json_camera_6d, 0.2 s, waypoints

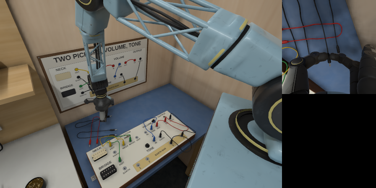R -225 145 948, -2 76 65, -2 -65 76, 3, tips 0 -15 158, 30 112 168, 0 11 160, -30 115 164. Base. Camera 724, 2 -81 -59
{"arm": {"position": [-0.225, 0.145, 0.948], "rotation": [-1.000, -0.007, -0.027, -0.016, -0.650, 0.760], "gripper": 0.003, "thumb": [0.000, -0.015, 0.158], "index": [0.030, 0.112, 0.168], "middle": [0.000, 0.011, 0.160], "ring": [-0.030, 0.115, 0.164]}, "base": [0.000, 0.000, 0.000]}

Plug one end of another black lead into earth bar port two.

{"arm": {"position": [-0.227, 0.113, 0.924], "rotation": [-1.000, -0.013, -0.021, -0.008, -0.652, 0.758], "gripper": 0.000, "thumb": [0.000, -0.008, 0.153], "index": [0.030, 0.116, 0.165], "middle": [0.000, -0.003, 0.152], "ring": [-0.030, 0.110, 0.168]}, "base": [0.000, 0.000, 0.001]}
